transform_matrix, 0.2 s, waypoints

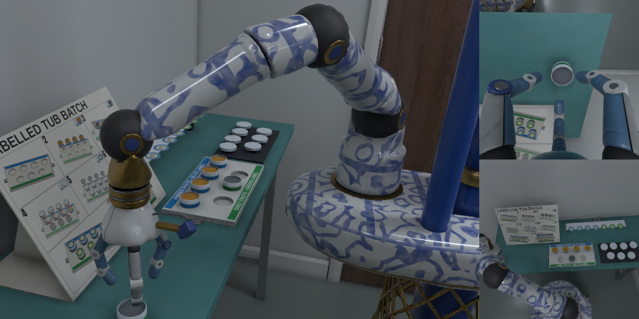R 445 420 80, 0 0 -100, 55 84 0, 60, tips 0 -38 146, 33 19 146, -33 19 146. Base. Camera 190 1014 578, 14 -91 -40, -98 -18 6
matrix: -0.837 0.547 -0.002 0.445 0.547 0.837 -0.001 0.420 0.001 -0.002 -1.000 0.080; gripper: 0.060; thumb: 0.000 -0.038 0.146; index: 0.033 0.019 0.146; middle: -0.033 0.019 0.146
base: 0.000 0.000 0.000

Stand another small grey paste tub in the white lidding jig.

matrix: -0.837 0.548 -0.001 0.447 0.548 0.837 -0.001 0.425 0.001 -0.001 -1.000 0.059; index: 0.034 0.019 0.146; middle: -0.032 0.019 0.146
